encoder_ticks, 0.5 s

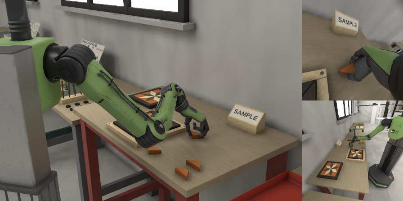R joints 13 36 92 -96 77, 481 -482 23, 5 0 -100, 15 -99 0, 32, tips 15 22 124, 25 71 126, 5 67 125, -10 40 61. Torso joints 733. Base. Camera -885 -695 683, 90 27 -34, 27 -96 -4
2197,2462,3099,960,2925,32,15,22,124,25,71,126,5,67,125,-10,40,61,733,0,0,2048

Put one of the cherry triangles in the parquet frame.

2216,2469,3162,910,2868,17,16,32,122,23,63,124,6,64,124,-10,42,56,733,0,0,2048
